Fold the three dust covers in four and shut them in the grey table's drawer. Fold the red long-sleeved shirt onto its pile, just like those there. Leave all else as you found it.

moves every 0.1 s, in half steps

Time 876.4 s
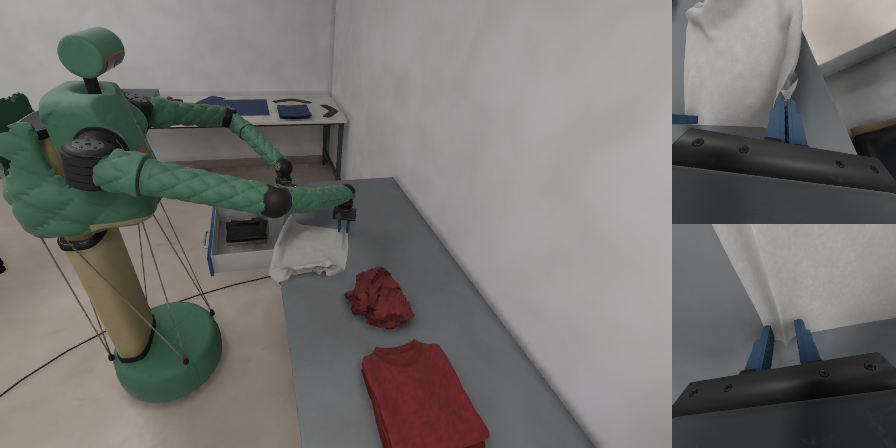C536 R523754586500600500401500512028e454652489 L454733591514577437413540529002e357660709

R496506499500500500493
hold
hold
hold
R496506496500500500493
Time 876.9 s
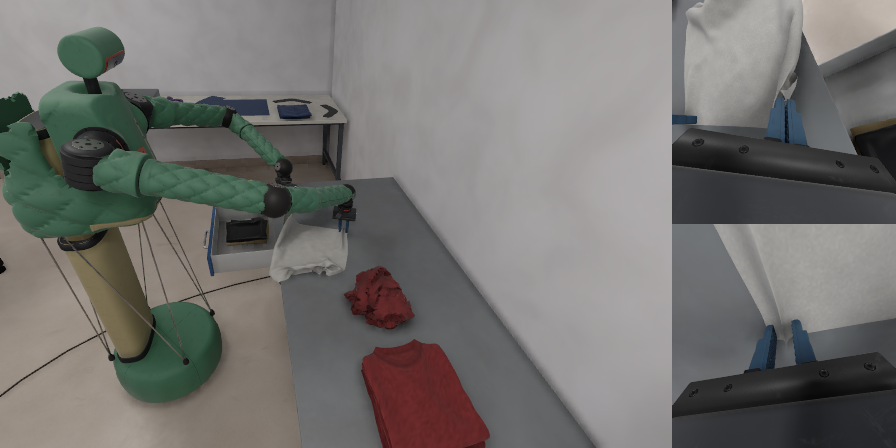C536 R523754586500600500401500512015e454652489 L454733591514577437413540529002e357660709

hold
hold
hold
R496506499500500500494
hold
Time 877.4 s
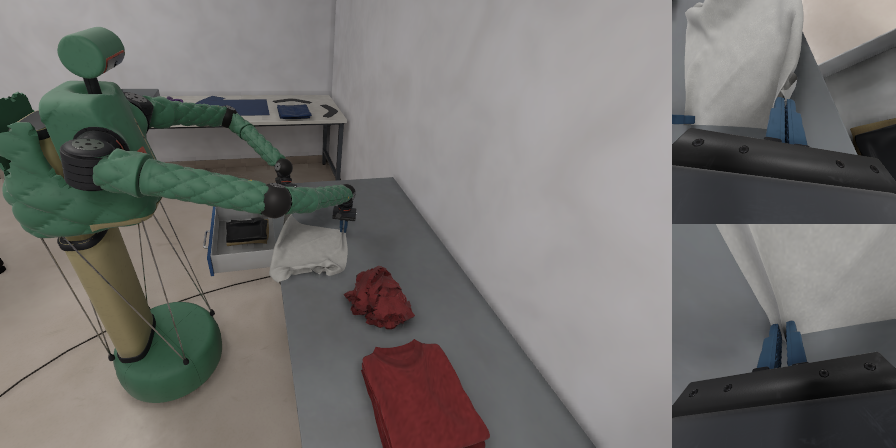C536 R523754586500600500401500512008e454652489 L454733591514577437413540529002e357660709

hold
hold
R496506496501500501495
hold
hold
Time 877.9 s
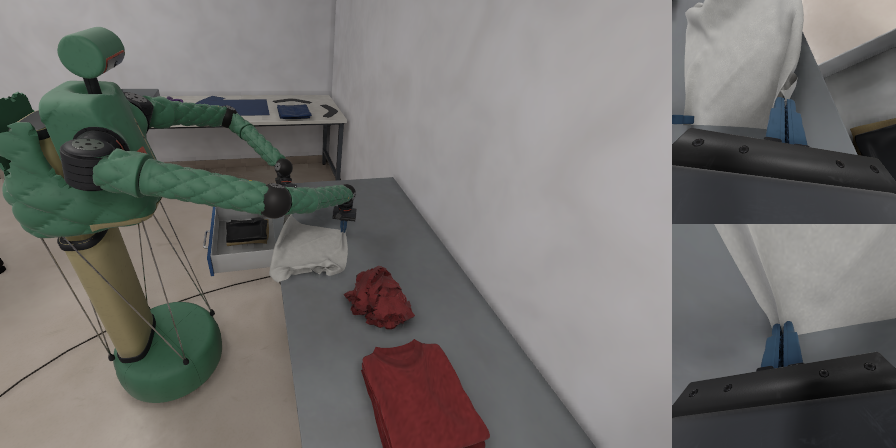C536 R523754586500600500401500512002e454652489 L454733591514577437413540529002e357660709

hold
hold
hold
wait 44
R494502497
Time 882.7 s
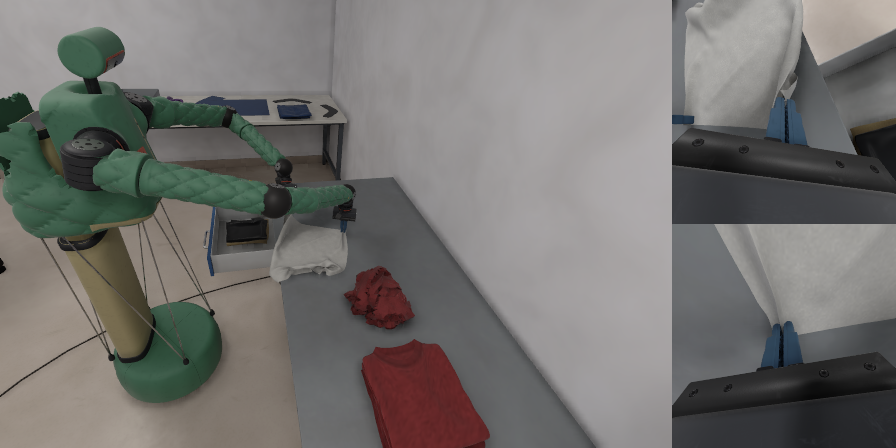C536 R523754586500600500401500512002e454652488 L454733591514577437413540529002e357660709

R493494496
R490480496
R490464496
R490458496
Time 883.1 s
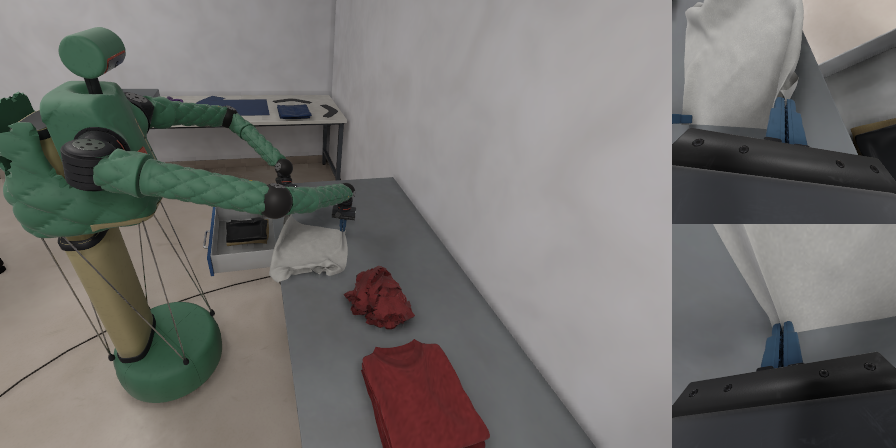C536 R522752585500600500401500512002e455651486 L454733591514577437413540529002e357660709

R491466495
R493476496
hold
hold
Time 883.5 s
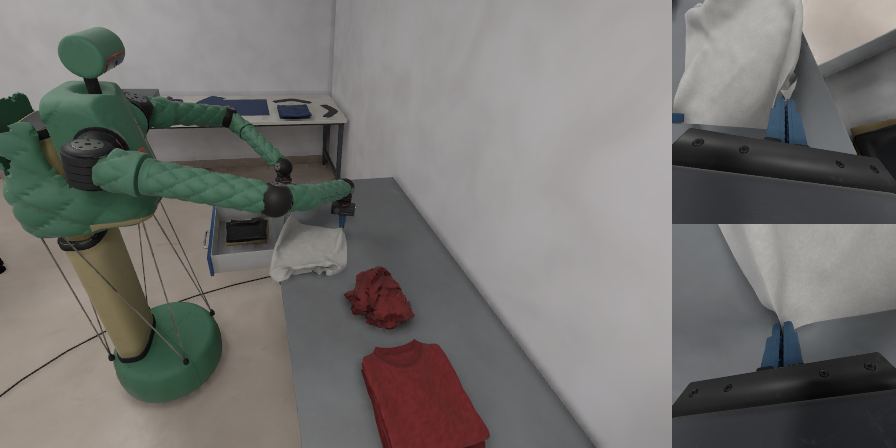C536 R521747585500600500401500512002e455648484 L454733591514577437413540529002e357659709

hold
R502488491500504500500e498500520 L501488499501506499500
R505474483500512500500 L506476500503514494500
R510460471500520500500 L513462501505524491500
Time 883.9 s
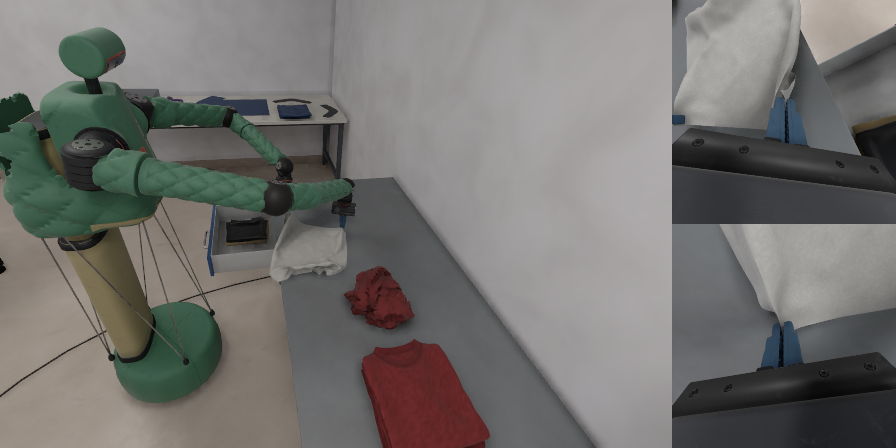C536 R522745584500600500401500516002e456646483 L455731591512577437415541533002e357659709

R511452464500526500500 L514454502507530490500
R515450460500528500500 L517450502507532490500
R513446461500528500500 L517450505507534490500
R512448462500528500500 L517450505507532490500e540480482
